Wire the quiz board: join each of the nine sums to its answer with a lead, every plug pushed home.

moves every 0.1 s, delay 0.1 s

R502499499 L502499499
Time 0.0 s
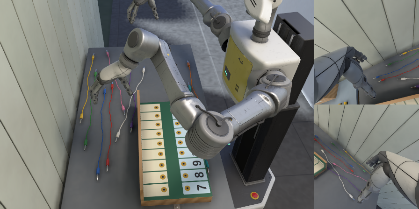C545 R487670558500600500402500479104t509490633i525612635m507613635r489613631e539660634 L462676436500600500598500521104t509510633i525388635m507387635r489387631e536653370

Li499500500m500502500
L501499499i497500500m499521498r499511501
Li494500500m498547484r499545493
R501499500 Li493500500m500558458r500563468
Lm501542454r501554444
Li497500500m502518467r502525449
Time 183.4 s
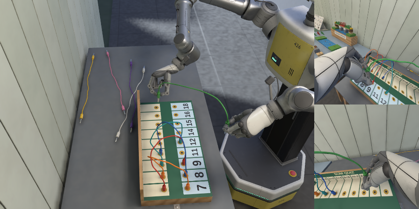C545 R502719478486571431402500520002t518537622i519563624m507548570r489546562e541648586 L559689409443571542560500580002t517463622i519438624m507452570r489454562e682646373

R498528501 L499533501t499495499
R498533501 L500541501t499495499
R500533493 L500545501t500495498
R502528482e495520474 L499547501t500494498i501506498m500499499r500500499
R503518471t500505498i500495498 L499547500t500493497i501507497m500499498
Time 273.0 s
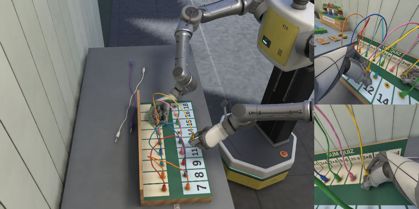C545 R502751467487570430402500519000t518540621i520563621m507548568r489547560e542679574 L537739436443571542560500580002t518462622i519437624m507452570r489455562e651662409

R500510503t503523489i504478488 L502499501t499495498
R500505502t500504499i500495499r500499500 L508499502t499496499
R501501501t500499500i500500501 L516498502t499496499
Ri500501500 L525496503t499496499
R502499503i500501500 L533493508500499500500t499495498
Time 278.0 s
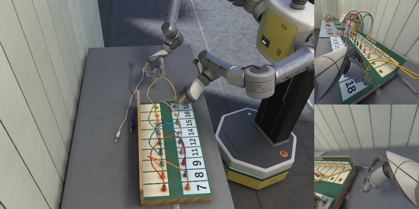C545 R499738533502570429400500498011t516531622i518570624m506547580r489543571e541656640 L523743497428568511520505598001t518462622i519437624m507452569r489454561e595672448

L501504500t499495498
L501504500t499495498
L502504499t499495498
L502503499t499494498
Lt499494498
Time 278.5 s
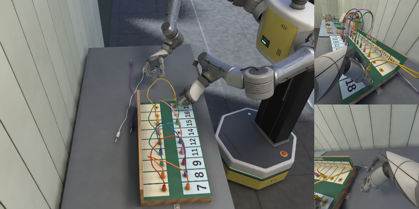C545 R499738533502570429400500498011t516531622i518570624m506547580r489543571e541656640 L523745497428568511520505598002t518463622i519437624m507452569r489454561e595674448

Lt499494499
Lt499494499
Lt499494498
Lt499495498
Lt499494497i501506497
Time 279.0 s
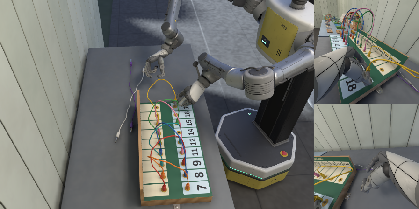C545 R499738533502570429400500498011t516531622i518570624m506547580r489543571e541656640 L523746497428568512520505598001t518462622i519437624m507452569r489454561e595674448

R500499503 L501500500500494500500t500491497i502509496e493499511
R499498507 L501501501500486500500t500490496i502510495e484497523
R497497513e501499501 L500502503499483500500t500489496m500500499r500500499e482498530
R496496516e504496509 L500502502499482500500t500487495i502512494e483499530
R496496516e505495511 L501501500500482500500t500485494i502514492e485499528
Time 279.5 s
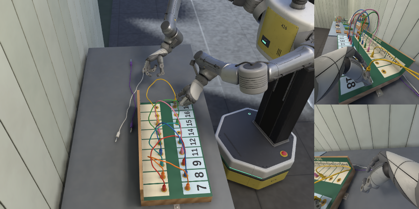C545 R497737538502570429400500498011t516531622i518570624m506547580r489543571e543655644 L523746497427568497501505600001t518462622i519438624m507452568r489454561e588672460

R496496515 L501502500500482500500t501483493i503516491e486500528
R496496514 L501502501500483500500t501481492i504518490e487500529
R497497513 L500502502499483500500t501479491i503518490e487501531
R497497512 L499502502499482500500t501479492e489503530
R498497509 L499503501500482500500t501480492e491503528
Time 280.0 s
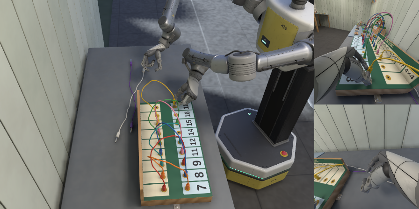C545 R495736546502570429400500498011t516531622i518570624m506547580r489543571e546652649 L524747497432568473468506594000t518461621i519440623m507452568r489454560e582672475

R499499505 L499503499501483500500t501480492e493502526
R500500502 L499504499501483500500t501480492e494504525
R500499500 L498504499500488499500t501481492e495506518
Lt501481492i503518489
Lt500481493
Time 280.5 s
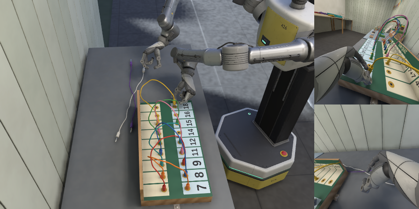C545 R494735548502570429400500498011t516531622i518570624m506547580r489543571e546652650 L524748498442568455443506582000t518460621i520440624m507452568r489454560e579672485

L499502496t500481493
Lt501481493
Lt501481492
Lt501481492
R500500499 Lt501481492
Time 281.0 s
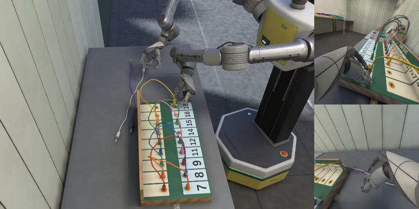C545 R494735548502570429400500498011t516531622i518570624m506547580r489543571e546652650 L524748498442568455443506582000t518460621i520440624m507452568r489454560e579672485

Lt501481492
Lt501481492
R501499499 Lt501481493
Lt501481493
Lt501481492
